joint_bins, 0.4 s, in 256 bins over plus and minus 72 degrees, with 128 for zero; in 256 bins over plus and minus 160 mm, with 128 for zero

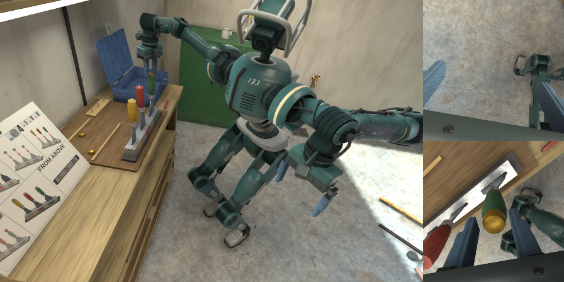R joints 138 70 -115 114 -68 103 107, 366 -334 1034, 0 0 -100, -91 -42 0, 37. L joints 26 112 -11 108 114 -99 13, 310 471 1043, 0 0 -100, 0 -100 0, 110. Torso joints 311. Base. Camera 755 639 1481, -50 -61 -61, -82 55 13

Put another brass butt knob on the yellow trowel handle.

129 127 130 126 130 130 128 87 128 128 128 128 128 128 128 255 128 128 128 128
